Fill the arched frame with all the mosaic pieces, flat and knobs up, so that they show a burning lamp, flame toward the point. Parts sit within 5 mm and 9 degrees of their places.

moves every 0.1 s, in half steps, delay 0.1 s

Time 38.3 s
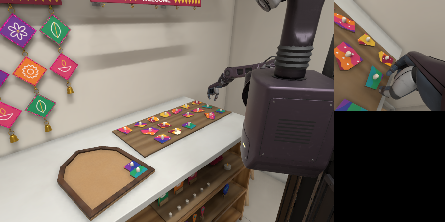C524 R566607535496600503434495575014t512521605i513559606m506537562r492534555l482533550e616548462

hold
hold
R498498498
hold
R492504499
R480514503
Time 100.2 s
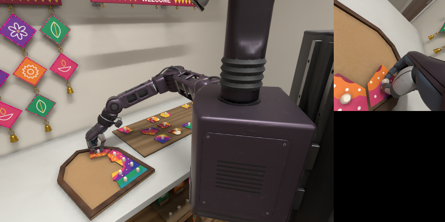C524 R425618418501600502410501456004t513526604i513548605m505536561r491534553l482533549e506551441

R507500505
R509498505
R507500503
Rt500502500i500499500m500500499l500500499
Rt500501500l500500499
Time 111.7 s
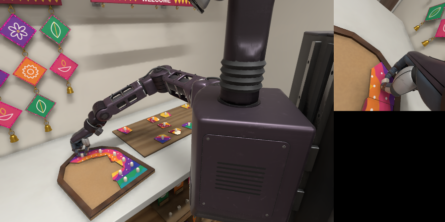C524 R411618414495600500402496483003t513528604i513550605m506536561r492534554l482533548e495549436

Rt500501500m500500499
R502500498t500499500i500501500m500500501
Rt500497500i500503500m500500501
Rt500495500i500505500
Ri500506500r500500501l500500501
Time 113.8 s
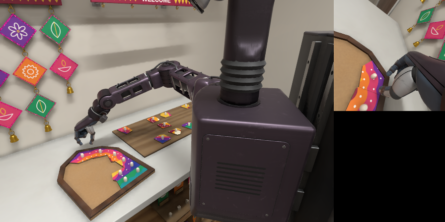C524 R415608418495600500402496483015t513520605i513558606m506537562r492534556l482533550e502546439

R529498516500514500500
R551498531500526500500
R573498544500538500500e574496524
R589498556500548500500
R602498564500554500500
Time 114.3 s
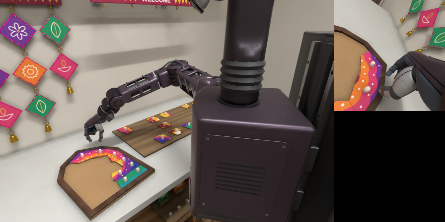C524 R425608425496600501400496501015t513520605i513558606m506537562r492534556l482533550e512545443

R609500571500560500500
R609500571500560500500
R609500571500560500500
R609498571500560498500
R609500571500560498500
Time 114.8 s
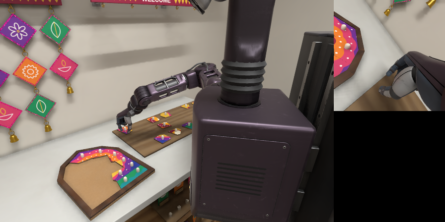C524 R452608444495600503414495551015t513520605i513558606m506537562r492534556l482533550e539550445

R609500571500560498500
R611500571500560498500
R612500573500560498500e573518473
R603500568500556498500e559516475
R587502556500548498500e547508479
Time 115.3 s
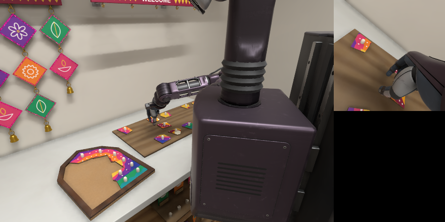C524 R481607463497600504453495588015t513520605i513558606m506537562r492534556l482533550e561554440

R565500543500536498500e527490488
R543500530500524498500e515484494
R522500515502514500500e510488497
R509500505e500492500
Re500496500
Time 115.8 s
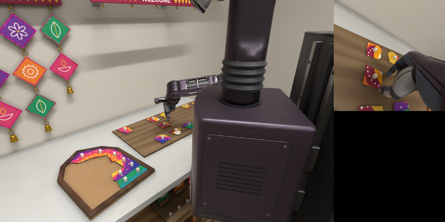C524 R497608473499600504480496598015t513520605i513558606m506537562r492534556l482533550e569553437

hold
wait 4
R498500498
hold
hold
R498498498
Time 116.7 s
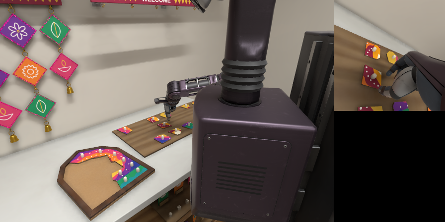C524 R497608473499600505481495598015t513520605i513558606m506537562r492534556l482533550e569553437

hold
R496500501
R489510508
R482518513500500498500t500501500i499499500
R478526515
R480530515t500502500i500498500
R487530510t500503499i500497499m500500499r500500499l501500499
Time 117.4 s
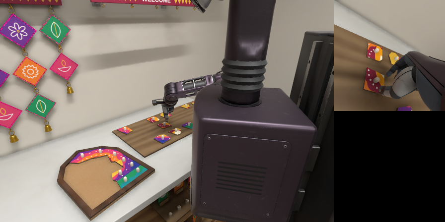C524 R494611476500600504481496598014t513521605i512558606m506537562r492534556l482533550e564552439

R492528503t500501500i500498500m499500500r500501500l501500500
R498522498t500501500r500500501
R498514498m500500501r500500501
R500506498
hold
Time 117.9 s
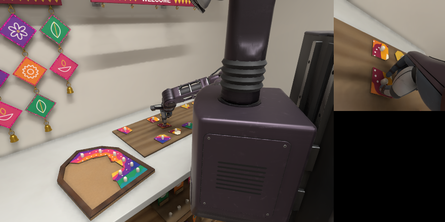C524 R492618478499600504481496598011t513523604i513556606m505536562r492534556l482533550e561552441

hold
Rt500505500i501494500
hold
Rt500505500i501493500
Rt500504500i500494500
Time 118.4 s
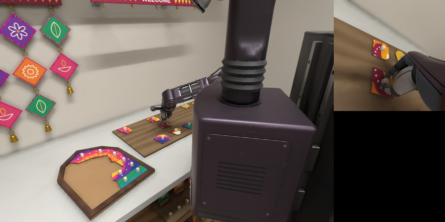C524 R492618478499600504481496598004t513527605i513551606m505537562r492534556l482533550e561552441

Rt500501500i500496500
Rt500502499i500497498m500500499r500500499l500500499
Rm500500498r500500498
R500494498l500500498
R500484498
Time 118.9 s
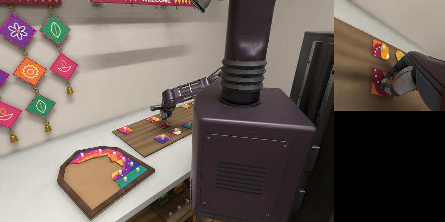C524 R492618478499600504481496598003t513527604i513549605m505537561r492534555l482533549e561552441

R498472498
R498466498
R500466500
R500470498
R500482498
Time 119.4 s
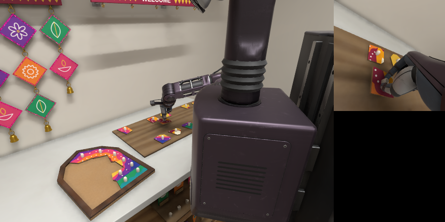C524 R492611478499600504481496598003t513527604i513549605m505537561r492534554l482533548e562552440

hold
hold
R491498491500490500500
R483498480498478500500
R475498469498464500500
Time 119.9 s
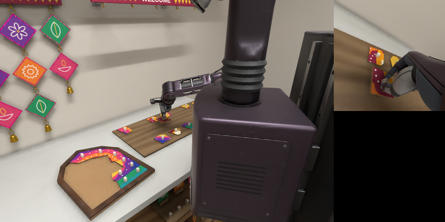C524 R491609476499600504476496597003t513527604i513549605m505537561r492534554l482533548e563552440

R468500460500454500500e507508495
R461500453500446500500
R456498450500440500500
R456498448500438498500
R456500448500438498500
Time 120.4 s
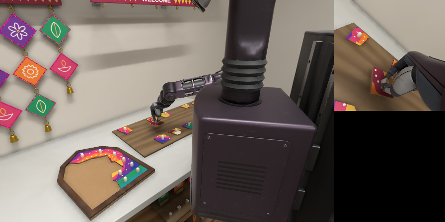C524 R482609465498600503435496576003t513527604i513549605m505537561r492534554l482533548e564552439

R454500448498438500500
R454500448498436500500
R454498448500436498500
R456498448500438498500
R456500446500438500500
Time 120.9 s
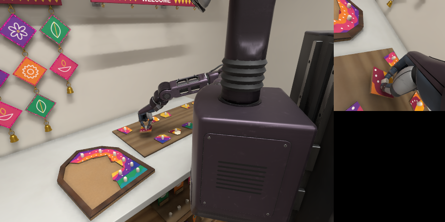C524 R470609452498600501404498529003t513527604i513549605m505537561r492534554l482533548e559551441

R454500448500436500500
R454500448500436498500
R456498448500438498500
R456498446502436500500
R456500446502436500500
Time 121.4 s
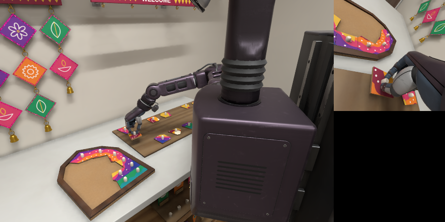C524 R459609439499600500404499473003t513527604i513549605m505537561r492534554l482533548e547550444

R456500446500436500500
R456498448500436500500
R456498446502436500500e419500500
R456500446502438500500e410500493
R456498448502438500500e409502487
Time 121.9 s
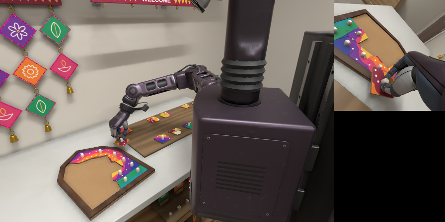C524 R447609425499600501434500425003t513527604i513549605m505537561r492534554l482533548e527551445

R458500448502438500500e408506481
R456500446502438500500e409504475
R456500448502440500500e406506467
R463504455502446500500e418508465
R470512462500456502500e433510467
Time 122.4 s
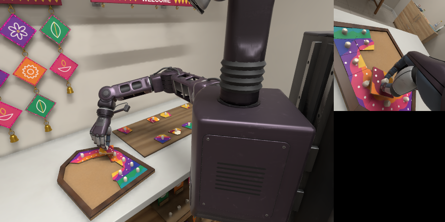C524 R436609412499600501484501401003t513527604i513549605m505537561r492534554l482533548e503552440

R480516473500468502500
R488512484502480500500
R495504491502490500500
R499500496
hold
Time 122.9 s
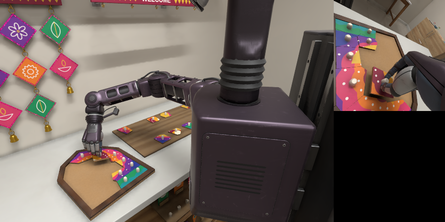C524 R431612407499600501506501400003t513527604i513549605m505537561r492534554l482533548e492554433

hold
hold
hold
R502498498
R504498497
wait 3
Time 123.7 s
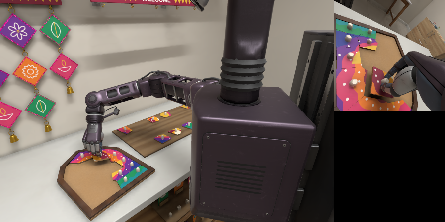C524 R432612407499600501505502400003t513527604i513549605m505537561r492534554l482533548e492554434

R502504498
R502510498500500498500
R502514498
R500516498
R500516498
R502512498
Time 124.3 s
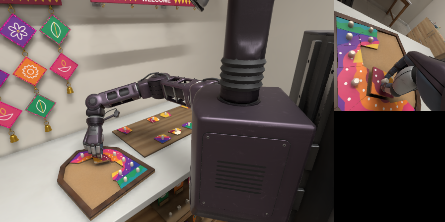C524 R432615407500600501505501400003t513527604i513549605m505537561r492534554l482533548e491556433

R502508500
R502504502
R505502503
R505500503
hold
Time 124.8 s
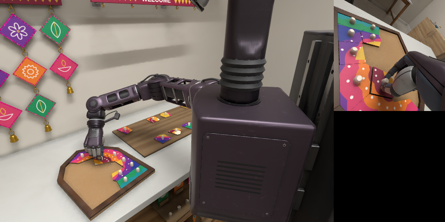C524 R432618407500600501505501400003t513527604i513549605m505537561r492534554l482533548e491557433

R502500500i500499500r500500499
Rt500501500r500500499
Rt500499500i500501500r500500501
Rt500496500i500503500r500500501
Rt500494500i500505500
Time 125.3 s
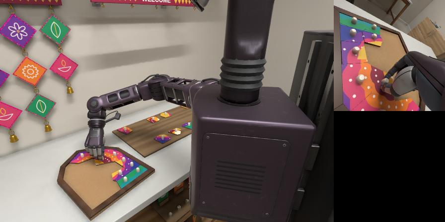C524 R432618408500600501505501400004t513526604i513550605m505537561r492534554l482533548e492557433

Rt500496500i499505500
Ri499504500m500500501l500500501
Rr500500501
R500496498t500498500i500504500m500500501l500500501
R500488498i500503500m500500501l500500501
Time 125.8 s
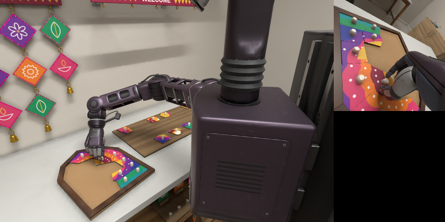C524 R432618408500600501505501400012t512522604i512556605m506537561r492534555l482533549e492557433

R502478498498500500500
R500466502494500499500
R495458507490500499500e498482500
R485460518492500499500e478474491
R476468528
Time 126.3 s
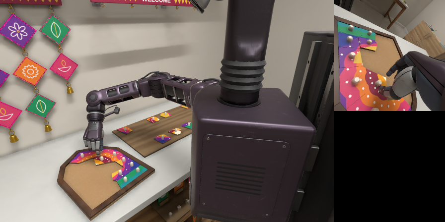C524 R431611409500600496505496400015t512520604i513558605m506537562r492534555l482533550e492555433

R481482519
R493494507e485478492
R500498500
hold
hold
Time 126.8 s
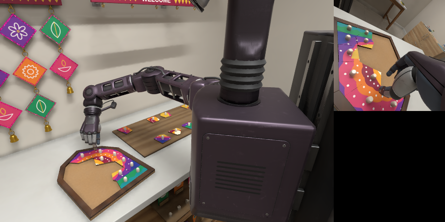C524 R428607413500600495505495400015t512520604i513558605m506537562r492534555l482533550e487549430

hold
hold
R512498514500510500500
R525498533500522500500
R538498555500536500500
R549498572500544500500
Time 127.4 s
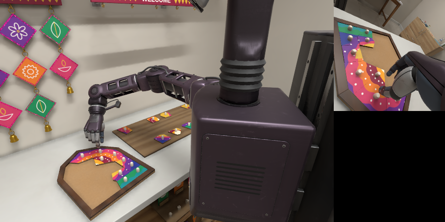C524 R431608417500600496495496400015t512520604i513558605m506537562r492534555l482533550e491549433

R557498585500552500500
R564498594500558500500
R567498597500562500500
R565498598500562500500
R565498598500562500500
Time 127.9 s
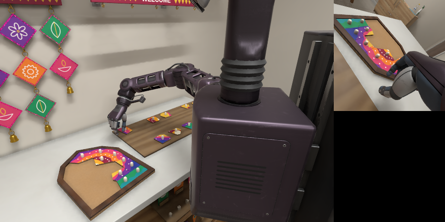C524 R447607442498600496447495416015t512520604i513558605m506537562r492534555l482533550e516549444

R565500598502562500500
R567500597502562500500
R567498597500560500500
R565498598500560500500
R563500598502562500500
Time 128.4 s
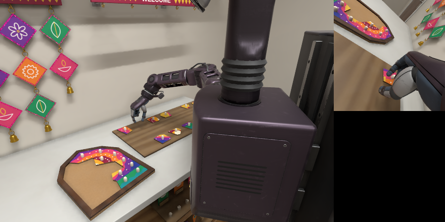C524 R464607468496600497410495457015t512520604i513558605m506537562r492534555l482533550e537550446

R565500598502562500500
R562500594502560500500
R557500583500552500500
R544498568500544500500
R531498548502532500500
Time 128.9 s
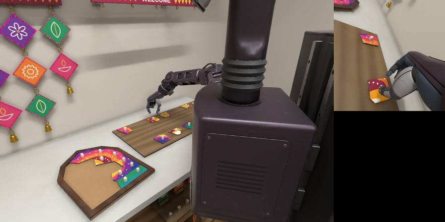C524 R479608492495600499400495508015t512520604i513558605m506537562r492534555l482533550e547551444

R518498530502520500500
R508500513
hold
hold
R499498496
hold
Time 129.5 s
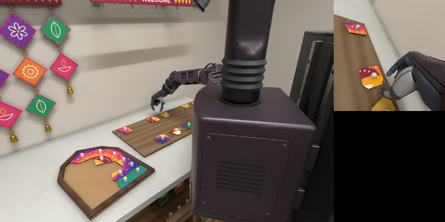C524 R483608498495600501402495520015t512520604i513558605m506537562r492534555l482533550e547551444

hold
hold
R497498496
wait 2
R499498496
hold
R495504495
R482512490
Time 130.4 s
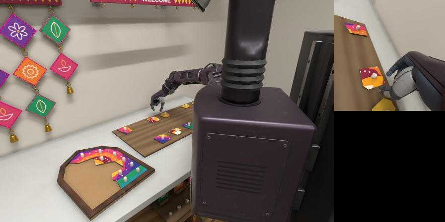C524 R483608498495600501402495520015t512520604i513558605m506537562r492534555l482533550e548551444

R474522486t500502500i500499500
R473528484
R480530487t500503500i500497500
R489528492m500500499r500500499l500500499
R495524497t500502500i500497500m499500500r499500500l501500500
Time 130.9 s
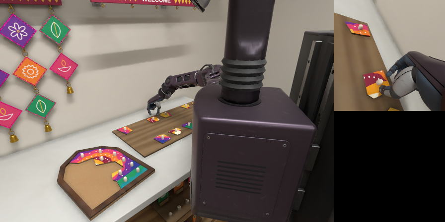C524 R477614495495600501402495520012t512522604i513557605m506537562r492534555l482533550e544552445

R500518498t500501500i500499500r500500501l500500501
R499510496m500500501r500500501
hold
R500498498
hold
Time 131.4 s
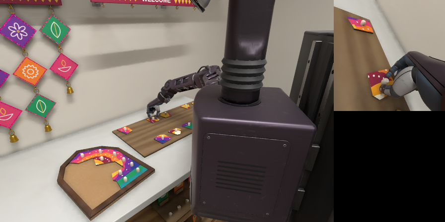C524 R477618495495600501402495520010t513523604i513555606m505536562r492534556l482533550e542552445

Rt500505500i500494500
hold
Rt500505500i501494500
Rt500505500i501494500
Rt500502499i500496499m500500499r500500499l501500499
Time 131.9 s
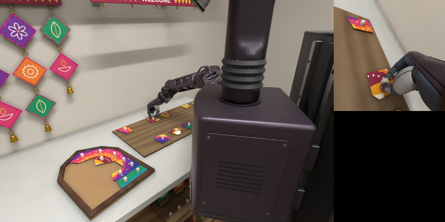C524 R477618495495600501402495520004t513527605i513550606m505537563r492534556l482533550e542552445

hold
R499496496m500500498r500500498l500500498
R499490496i500498499
R500478498
R502468498
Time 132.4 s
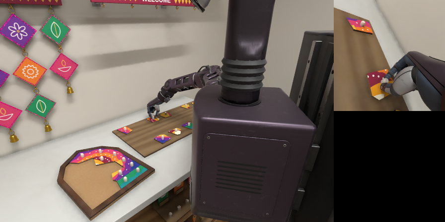C524 R477617495495600501402495520003t512527604i513549606m505537561r492534554l482533548e543552445

R502464498
R499466496
R499476496
R498486498
hold
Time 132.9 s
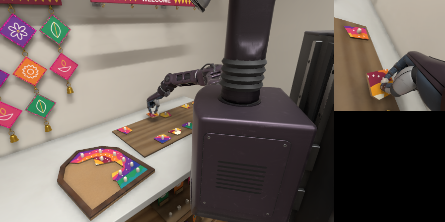C524 R477609495495600501402495520003t512527604i513549606m505537561r492533554l482533548e545551445

hold
hold
B502503500
B510513500
B520526500
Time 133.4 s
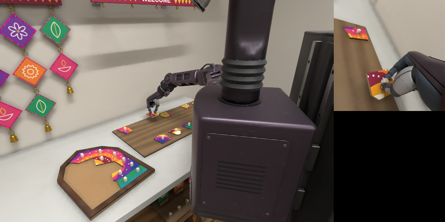C524 R476609495495600501402495520003t512527604i513549606m505537561r492533554l482533548e545551444

R493496491 B527536500
B528539500
B525535500
B518524500
B508510500
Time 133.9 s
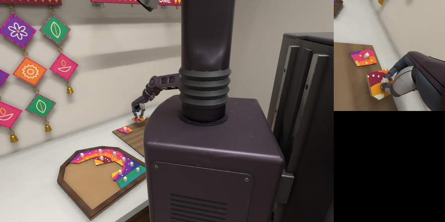C524 R458609479495600501402495520003t512527604i513549606m505537561r492533554l482533548e529551431

hold
hold
hold
hold
hold
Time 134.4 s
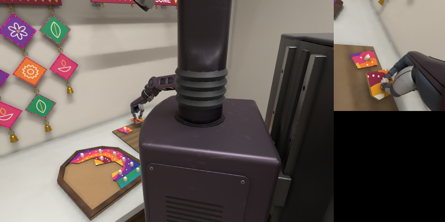C524 R458609479495600501402495520003t512527604i513549606m505537561r492533554l482533548e526551429

hold
hold
hold
hold
R491498479
R482498460500502500500
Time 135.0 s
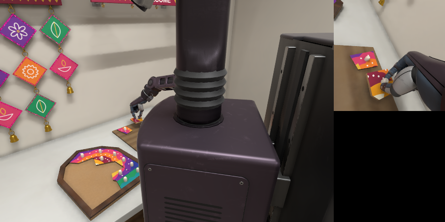C524 R457609479495600501402495520003t512527604i513549606m505537561r492533554l482533548e526551429

R473498437500504500500
R464498420500504500500
R456498405500504500500
R450498396500504500500
R450498392500506500500
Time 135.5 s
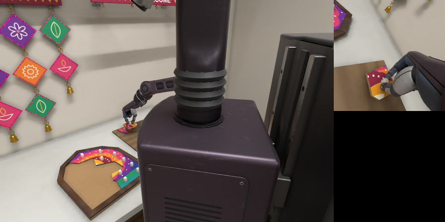C524 R450609463495600501403495523003t512527604i513549606m505537561r492533554l482533548e531550428

R448498392500506500500
R448498392500506500500
R448500392498506500500
R450500392498506500500
R450500394500506500500
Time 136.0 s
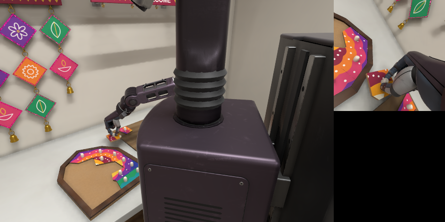C524 R436609434496600502404495527003t512527604i513549606m505537561r492533554l482533548e526551429

R448498390500506500500
R450500394e417504502
R456506407498504500500
R465512424500504500500
R476516445
